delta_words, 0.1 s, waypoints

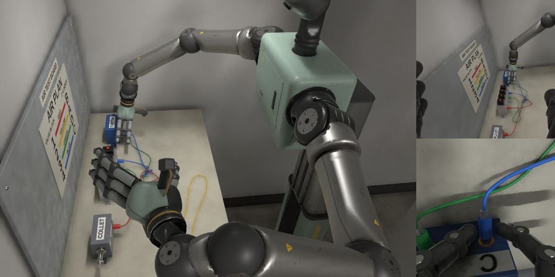R -345 1009 1269, -18 98 -12, 14 -10 -98, 19, tips 0 -19 145, 23 102 129, 0 18 146, -23 103 129. L -110 455 470, -42 10 90, 87 34 36, 126, tips 0 76 145, 23 -74 147, 0 -74 147, -23 -74 147. Base. Camera 1939, 3 63 78, 100 -5 0

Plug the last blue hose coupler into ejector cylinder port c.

R down 3 away 1 cw 1 open 4t500498500i500500500m500502500r500500500 L right 1 near 1 tipaway 0 B500500500
